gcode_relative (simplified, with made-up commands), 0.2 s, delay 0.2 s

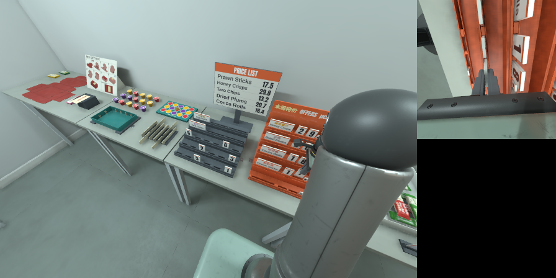R 476 -71 128, 0 0 -100, 100 0 0, 5. Base. Camera 5 183 684, 62 29 -73, 42 -91 0

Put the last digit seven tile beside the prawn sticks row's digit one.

G91 G1 X0.2 Y0.0 Z-4.2 A0.0 B0.0 C0.0 S0.0
